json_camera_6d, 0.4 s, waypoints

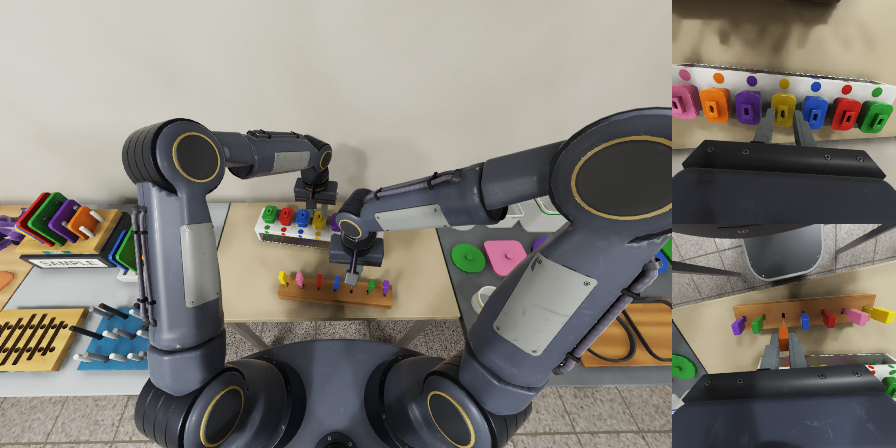R 43 113 636, 0 58 81, -100 -7 5, 12. L -53 -32 782, 0 58 81, -99 -12 8, 26. Base. Camera 747, 0 -58 -81
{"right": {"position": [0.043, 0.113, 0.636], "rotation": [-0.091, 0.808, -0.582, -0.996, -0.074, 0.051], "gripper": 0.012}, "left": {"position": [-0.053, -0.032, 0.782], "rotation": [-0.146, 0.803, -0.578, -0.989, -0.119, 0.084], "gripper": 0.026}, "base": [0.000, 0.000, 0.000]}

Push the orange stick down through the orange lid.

{"right": {"position": [0.048, 0.027, 0.632], "rotation": [-0.104, 0.806, -0.583, -0.995, -0.087, 0.058], "gripper": 0.000}, "left": {"position": [-0.099, 0.035, 0.708], "rotation": [-0.115, 0.803, -0.585, -0.993, -0.093, 0.067], "gripper": 0.029}, "base": [0.000, 0.000, 0.000]}
